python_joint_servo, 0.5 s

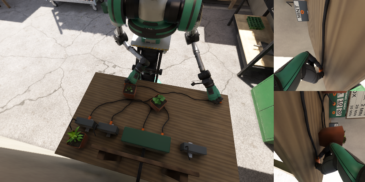R joints -15 11 -48 114 -62 -89 24, 288 -128 13, 8 -73 -68, 99 11 0, 2, tips 15 35 124, 16 60 125, 6 44 71, -10 40 64, -21 39 57. L joints -33 13 25 113 -22 -35 -11, 294 552 12, 2 80 -60, -100 2 0, 2, tips 15 -34 124, 16 -59 126, 6 -44 67, -10 -40 59, -21 -39 54. Torso joints 342. Base. Camera 795 106 837, -48 -15 -86, -24 97 -3
right.servo_j([-0.263, 0.196, -0.839, 1.992, -1.085, -1.560, 0.411])
right.gripper.move(0.002)
right.move_thumb(0.015, 0.035, 0.124)
right.move_index(0.016, 0.060, 0.125)
right.move_middle(0.006, 0.044, 0.071)
right.move_ring(-0.010, 0.040, 0.064)
right.move_little(-0.021, 0.039, 0.057)
left.servo_j([-0.573, 0.224, 0.443, 1.969, -0.378, -0.611, -0.194])
left.gripper.move(0.002)
left.move_thumb(0.015, -0.034, 0.124)
left.move_index(0.016, -0.059, 0.126)
left.move_middle(0.006, -0.044, 0.067)
left.move_ring(-0.010, -0.040, 0.059)
left.move_little(-0.021, -0.039, 0.054)
torso.move(0.342)
base.move(0.000, 0.000, 0.000)

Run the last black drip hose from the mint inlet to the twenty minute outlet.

right.servo_j([-0.263, 0.195, -0.838, 1.998, -1.084, -1.564, 0.404])
right.gripper.move(0.000)
right.move_thumb(0.016, 0.043, 0.121)
right.move_index(0.018, 0.050, 0.123)
right.move_middle(0.006, 0.044, 0.066)
right.move_ring(-0.009, 0.040, 0.059)
right.move_little(-0.021, 0.040, 0.053)
left.servo_j([-0.577, 0.227, 0.443, 1.973, -0.370, -0.617, -0.196])
left.gripper.move(0.000)
left.move_thumb(0.018, -0.056, 0.116)
left.move_index(0.020, -0.036, 0.116)
left.move_middle(0.006, -0.045, 0.063)
left.move_ring(-0.011, -0.042, 0.057)
left.move_little(-0.021, -0.041, 0.051)
